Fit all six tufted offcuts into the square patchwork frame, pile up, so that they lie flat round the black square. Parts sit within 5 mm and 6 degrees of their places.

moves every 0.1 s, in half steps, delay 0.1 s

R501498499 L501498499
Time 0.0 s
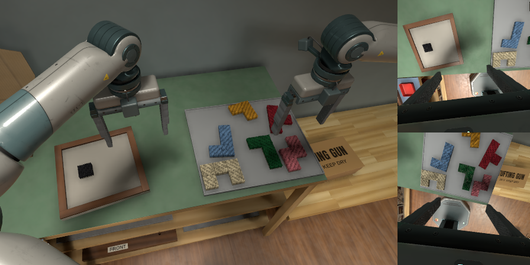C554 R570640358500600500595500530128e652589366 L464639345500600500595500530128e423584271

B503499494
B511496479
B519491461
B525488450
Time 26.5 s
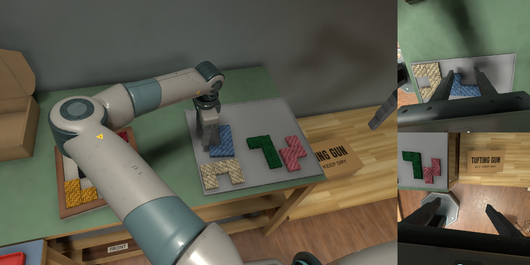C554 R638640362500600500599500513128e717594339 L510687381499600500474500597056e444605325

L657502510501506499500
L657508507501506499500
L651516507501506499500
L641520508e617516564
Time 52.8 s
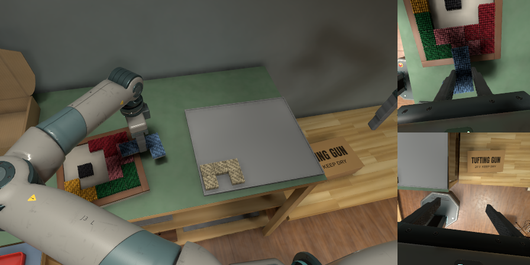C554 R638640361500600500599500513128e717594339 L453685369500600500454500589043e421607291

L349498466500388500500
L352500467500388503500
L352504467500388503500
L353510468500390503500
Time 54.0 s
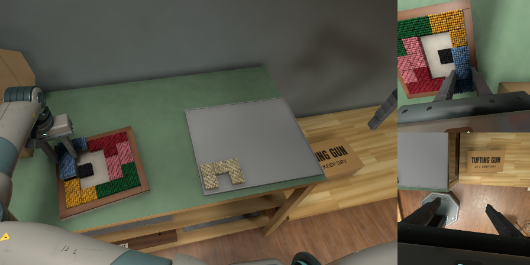C554 R638640362500600500599500513128e717594339 L396690358500600500407500464043e416609275

hold
hold
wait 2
L506496500
hold
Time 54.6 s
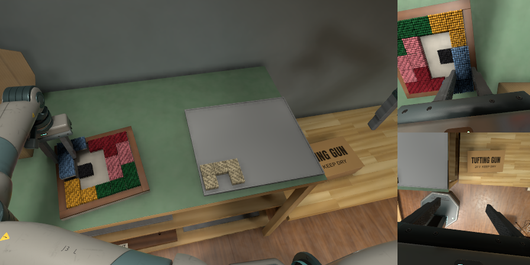C554 R638640362500600500599500513128e717594339 L396689357500600500407500464043e416609275

L506496500
hold
hold
hold
L501508499
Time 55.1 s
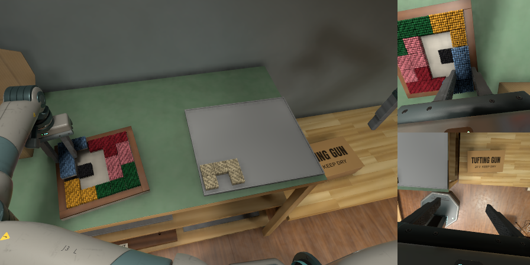C554 R638640362500600500599500513128e717594339 L397689358500600500407500464043e416609275

L501518499
L500526497
L500528497
L503528497
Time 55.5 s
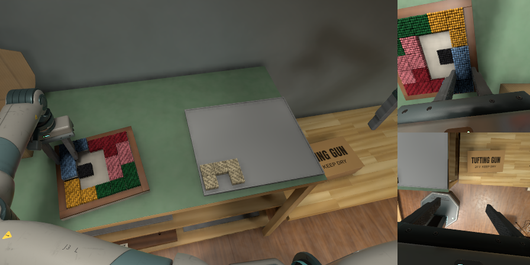C554 R638640362500600500599500513128e717594339 L397692358500600500407500464043e416610276

L503526497
hold
L501508499
hold
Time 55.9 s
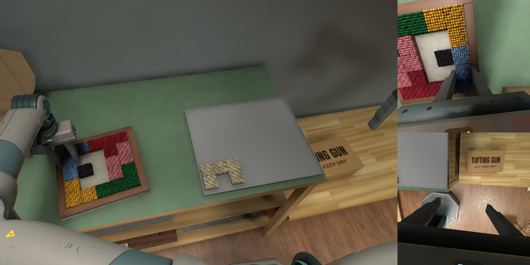C554 R638640362500600500599500513128e717594339 L397697358500600500407500464043e416611276

hold
hold
hold
L501498499500500500510
L501498499500500500506
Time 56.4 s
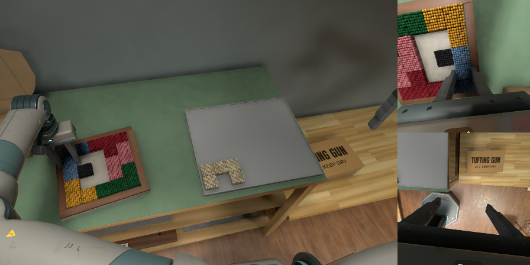C554 R638640362500600500599500513128e717594339 L397697358500600500407500464053e416611276

L501496499
L501484499
L504472499
L511460498501504501500
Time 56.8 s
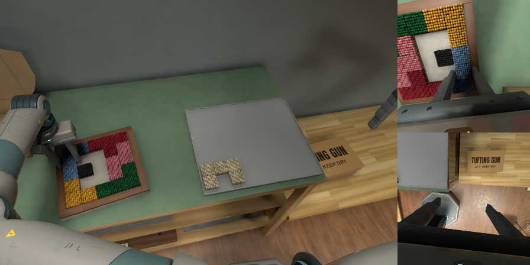C554 R638640362500600500599500513128e717594339 L397696358500600500407500464049e416611276

L528454499500510500500
L562456498500524500500
L601460498500538500507
L636472496500552500500
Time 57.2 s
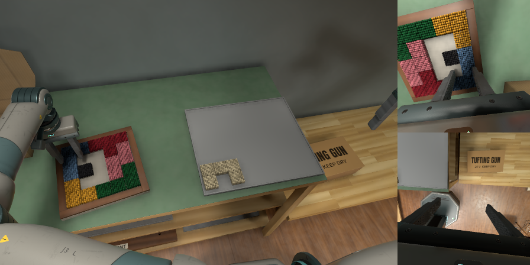C554 R638640362500600500599500513128e717594339 L402690358500600500404500471049e416610275

L659482497500560500500e499490501
L669492496500564500500e503492516
L672496496499564499500e507494529
L674498497499566499500e511500542
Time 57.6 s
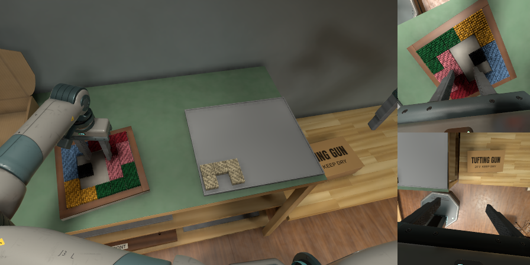C554 R638640362500600500599500513128e717594339 L427687358499600501400499505056e416608273

L676498495499566499500e514500555
L673498495499566499500e519500566
L673498495499566499500e526498579
L673498495499566499500
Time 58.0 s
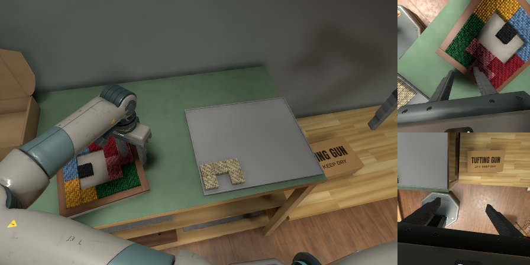C554 R638640362500600500599500513128e717594339 L456687358499600500409499541056e417608281

L673500495499566499500
L673500495500566497500
L672502496500566497500
L672506496500566497500e571504621
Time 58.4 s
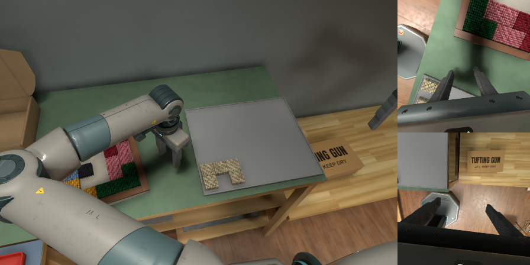C554 R638640362500600500599500513128e717594339 L484687357499600500430499572056e423608296

L672512496499566499500
L663518496499562499500
L645520496499556499500
L608520494499542499500
